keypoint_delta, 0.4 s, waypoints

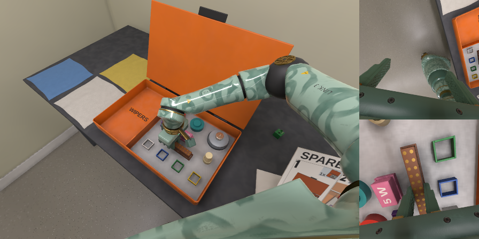R -20 587 303, 0 100 0, -60 0 -80, 19. L -463 218 193, 0 100 0, 96 0 30, 110. Base. Head -17 54. Camera 619, 0 81 58, 100 0 0

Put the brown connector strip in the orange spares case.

R500508500497499496504499504 L500500500 B500500500 E501500
